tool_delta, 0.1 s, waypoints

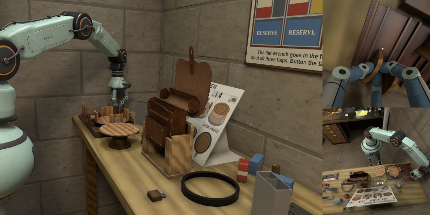R -213 326 1411, 1 100 -1, -95 1 -32, 9, tips 0 -13 146, 11 7 146, -9 6 146. Base. Camera 377, 1 23 97, 100 -4 0

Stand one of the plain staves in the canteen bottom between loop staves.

R500500481500500500491t500504498i498498499m503498498 B499500500
